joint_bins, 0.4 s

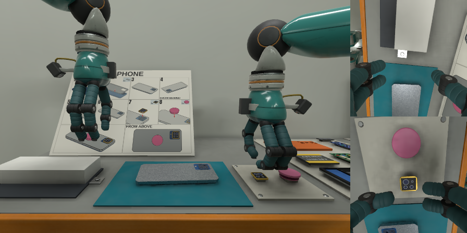R joints 90 58 -65 99 87 -91 -120, 506 -173 41, 0 0 -100, -100 0 0, 34, tips 0 -26 129, 12 25 130, -12 25 130. L joints 130 57 -113 92 -62 70 53, 524 161 112, -1 0 -100, 100 5 -1, 63, tips 0 40 145, 12 -40 147, -12 -40 146. Torso joints 442. Base. Head 0 8. Camera 197 0 182, 99 0 -14, 0 -100 0

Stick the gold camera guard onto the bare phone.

125 127 127 127 125 131 127 68 128 128 128 128 128 128 128 128 128 128 129 128 128 128 128 128 126 128 128 128 128 128 128 128 128 128 128 128 128 128 128 128
